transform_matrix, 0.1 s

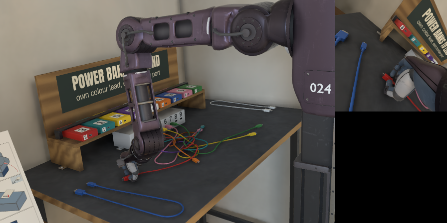R 74 -568 843, -8 -19 -98, -38 -90 21, 3, tips 15 28 91, 15 51 92, 6 36 62, -8 34 56, -18 33 50. Base. Camera 756 123 1322, -76 -59 -29, -59 80 -9
matrix: 0.921 -0.381 -0.084 0.074 -0.390 -0.901 -0.190 -0.568 -0.004 0.208 -0.978 0.843; gripper: 0.003; thumb: 0.015 0.028 0.091; index: 0.015 0.051 0.092; middle: 0.006 0.036 0.062; ring: -0.008 0.034 0.056; little: -0.018 0.033 0.050
base: 0.000 0.000 0.000

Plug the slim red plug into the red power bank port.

matrix: 0.921 -0.381 -0.084 0.075 -0.390 -0.901 -0.190 -0.568 -0.003 0.208 -0.978 0.844; thumb: 0.015 0.027 0.091; index: 0.015 0.050 0.091
